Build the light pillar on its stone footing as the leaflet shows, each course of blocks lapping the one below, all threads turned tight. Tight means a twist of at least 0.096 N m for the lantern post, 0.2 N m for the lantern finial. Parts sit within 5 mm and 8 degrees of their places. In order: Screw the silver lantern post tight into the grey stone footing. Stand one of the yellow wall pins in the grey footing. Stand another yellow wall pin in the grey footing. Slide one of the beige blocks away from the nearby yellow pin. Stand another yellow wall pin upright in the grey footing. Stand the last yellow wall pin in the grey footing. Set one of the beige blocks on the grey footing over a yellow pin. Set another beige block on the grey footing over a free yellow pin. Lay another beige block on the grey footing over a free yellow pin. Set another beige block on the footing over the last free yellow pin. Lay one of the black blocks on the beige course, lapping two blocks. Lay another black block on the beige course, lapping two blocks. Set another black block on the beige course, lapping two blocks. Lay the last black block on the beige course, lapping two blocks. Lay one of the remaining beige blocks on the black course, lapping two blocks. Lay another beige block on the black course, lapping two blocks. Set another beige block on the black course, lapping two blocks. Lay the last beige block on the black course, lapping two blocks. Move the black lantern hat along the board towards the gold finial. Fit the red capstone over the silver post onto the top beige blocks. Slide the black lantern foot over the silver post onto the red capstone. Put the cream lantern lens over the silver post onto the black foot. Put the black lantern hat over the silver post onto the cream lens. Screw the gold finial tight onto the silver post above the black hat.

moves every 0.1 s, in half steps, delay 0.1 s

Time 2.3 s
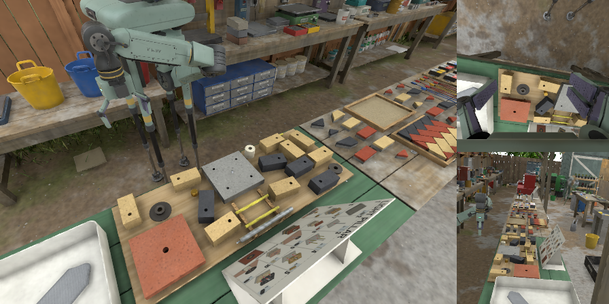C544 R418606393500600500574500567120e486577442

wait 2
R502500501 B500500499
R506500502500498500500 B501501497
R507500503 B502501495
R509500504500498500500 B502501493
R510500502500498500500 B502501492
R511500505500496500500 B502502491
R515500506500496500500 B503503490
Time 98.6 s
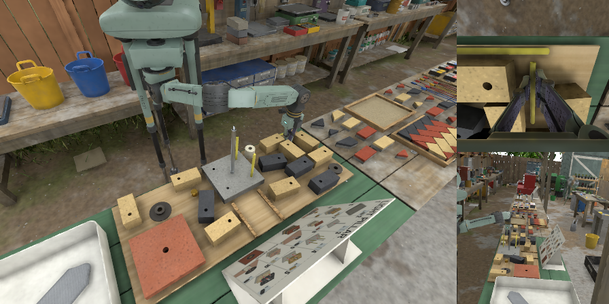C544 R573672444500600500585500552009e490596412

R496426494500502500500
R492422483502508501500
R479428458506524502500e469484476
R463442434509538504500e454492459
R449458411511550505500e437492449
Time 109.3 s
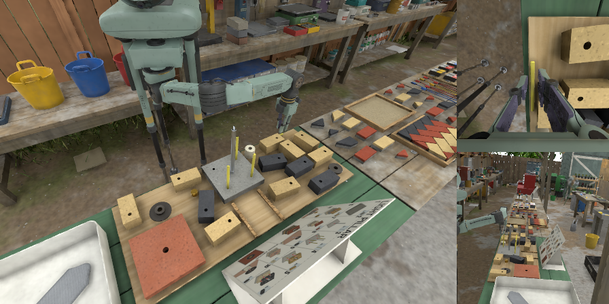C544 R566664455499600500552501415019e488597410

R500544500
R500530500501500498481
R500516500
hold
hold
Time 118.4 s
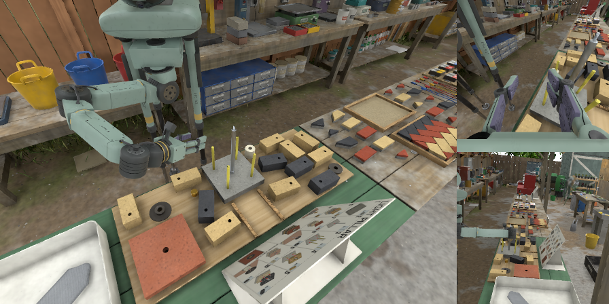C544 R471624389543544579588499452059e374596401

R489472532430436522500e555450488
R489474532426444516500e533452505
R489484532423476513500e491468522
R488494529423512513500e457482536
R487508521438550513500e448498537
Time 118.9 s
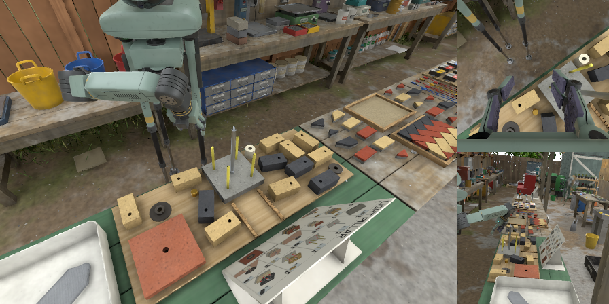C544 R467618398504593535599501487070e381581403

R490520513456576512500e456500533
R492528508474590511500e467506523
R492528508483594510500e480510511
R492530503489596511500e490508504
R493530501493598510500e495512496
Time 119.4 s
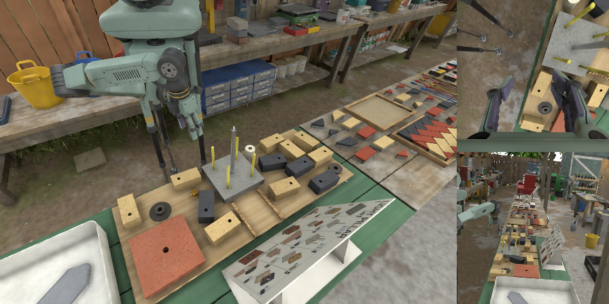C544 R465623400507600505568499426070e374582408

R493530501497594507500e498502499
R493532501500594506500e498504499
R491532501500596504500e500510496
R493532501500598504500e499506497
R494532500501598503500e497510497
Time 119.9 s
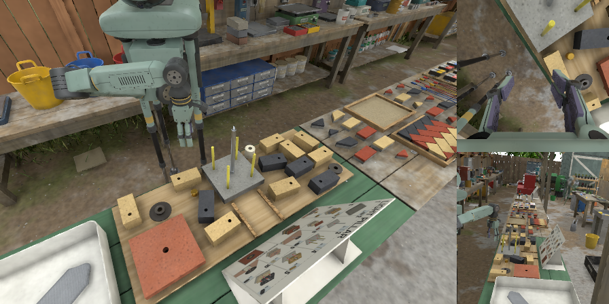C544 R463632401502600499487500401070e373584408

R494532500502598501500e496508500
R494532500502596501500e494512498
R493532497502598501500e495516496
R494532498500596500500e494512500
R494532498500596500500e493512501
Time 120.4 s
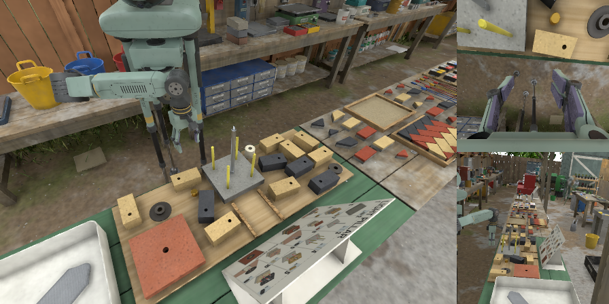C544 R461641400500600500411500455070e371587407

R494532498500598500500e492508503
R494532498500598500500e492514499
R494530498500596500500e494510500
R494532500500596500500e491502505
R494530498500594500500e493510501
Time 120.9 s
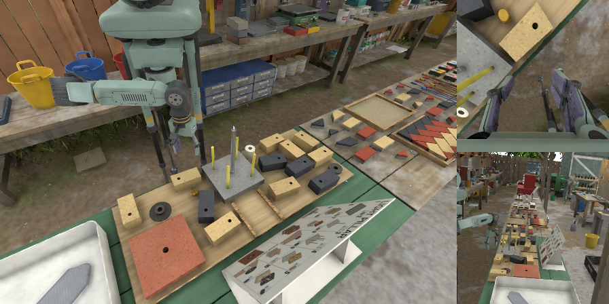C544 R460650400500600500409500541070e370589408

R494530500500592500500e495506502
R496524498500574500500
R496518498500554500500
R498508499500528500500
hold
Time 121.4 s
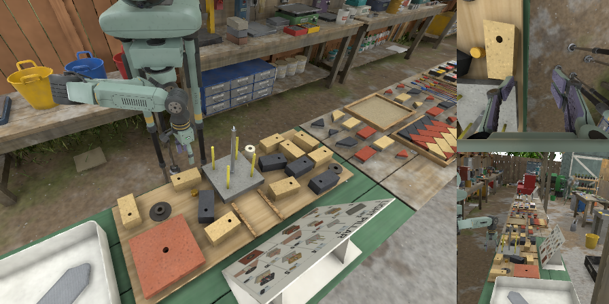C544 R459655399500600500446500584070e369589409

R500500500500502500500
hold
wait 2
B499502500
B497506500
B495511500
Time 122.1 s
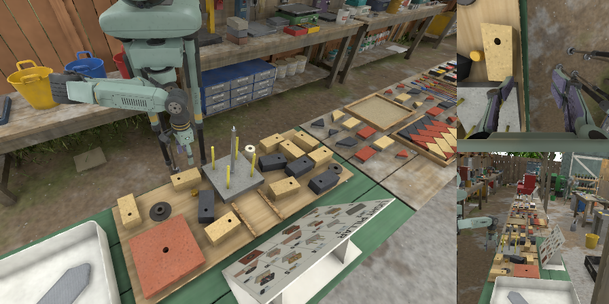C544 R459655400500600500448500585070e370588410

B493516500
B491521500
B490525500
B488528501
B486532501
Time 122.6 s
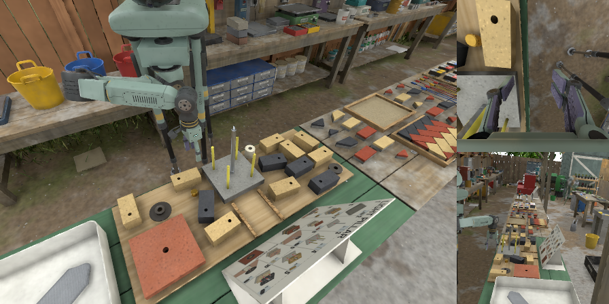C544 R467655404500600500448500585070e378588414

B485535500
B484537500
B483539500
B482542500
B481543500
